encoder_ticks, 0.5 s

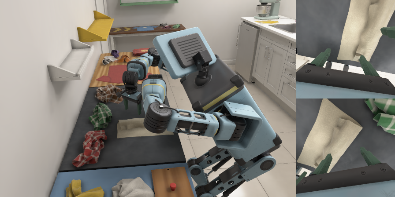R joints 150 32 -105 102 109 -86 17, 514 -141 889, 0 -3 -100, 75 -66 2, 89. L joints 141 11 -85 109 -73 93 -81, 386 -20 907, 0 2 -100, 0 -100 -2, 91. Torso joints 265. Base. Camera 476 1083 1600, -4 -88 -46, -100 7 -4
3757,2411,849,3204,3289,1073,2246,89,3655,2169,1082,3285,1221,3110,1131,91,265,0,0,2048

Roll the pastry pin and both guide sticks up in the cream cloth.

3765,2391,826,3141,3305,1079,2415,89,3658,2073,1064,3198,1218,3128,1136,91,264,0,0,2048
